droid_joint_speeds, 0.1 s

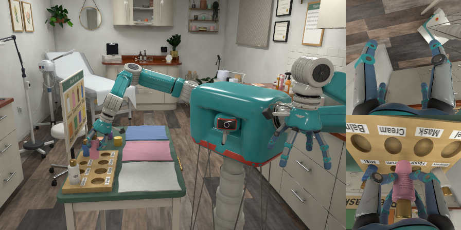R joints 98 70 -100 100 79 -68 41, 555 -356 943, 36 -21 -91, 91 28 29, 38, tips 0 -24 122, 25 0 122, 0 27 123, -26 0 123. L joints 77 94 -41 102 -69 115 -56, 374 443 1136, 0 -1 -100, 0 -100 1, 126, tips 0 73 123, 73 0 123, 0 -73 123, -73 0 123. Torso joints 399. Base. Camera 1033 704 1426, -64 -72 -29, -75 66 2

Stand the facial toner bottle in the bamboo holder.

[-0.16, -0.49, 0.08, -0.88, 0.14, 0.10, -0.41, 0.81, 0.000, 0.000, 0.000, 0.000, 0.000, 0.000, 0.000, 0.000, 0.000, 0.000, 0.000, 0.000, 0.00, 0.00, 0.00, 0.00, 0.00, 0.00, 0.00, 0.00, 0.000, 0.000, 0.000, 0.000, 0.000, 0.000, 0.000, 0.000, 0.000, 0.000, 0.000, 0.000, 0.000, 0.000, 0.000, 0.00]
